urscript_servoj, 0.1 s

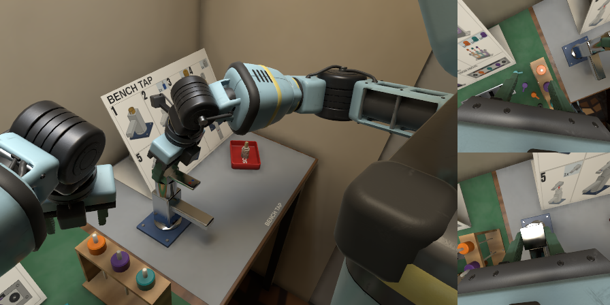R joints 81 15 -80 88 -123 83 58, 519 -12 177, 34 9 -94, 23 -97 -1, 42. L joints 91 48 -84 116 71 -84 -136, 456 202 235, 31 -3 -95, -38 -92 -10, 62. Torso joints 519. Base. Camera 79 288 654, 52 -59 -62, -70 -71 9
servoj([1.4210, 0.2665, -1.4050, 1.5406, -2.1401, 1.4545, 1.0192]) # right
rq_move(159) # right
servoj([1.5950, 0.8445, -1.4687, 2.0298, 1.2421, -1.4721, -2.3655]) # left
rq_move(110) # left
set_torso([0.519])
set_base([0.000, 0.000, 0.0000])

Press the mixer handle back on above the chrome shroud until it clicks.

servoj([1.4180, 0.2660, -1.4016, 1.5308, -2.1310, 1.4509, 1.0108]) # right
rq_move(84) # right
servoj([1.5905, 0.8428, -1.4715, 2.0253, 1.2413, -1.4692, -2.3675]) # left
